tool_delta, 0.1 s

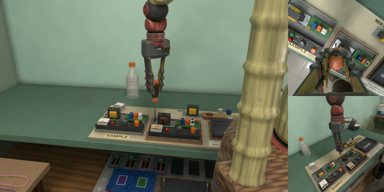R 39 322 888, 0 100 0, 91 0 41, 25. Base. Camera 1375, 0 37 93, 100 1 0

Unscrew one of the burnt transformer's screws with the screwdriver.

R500500504500500442491 B500500500
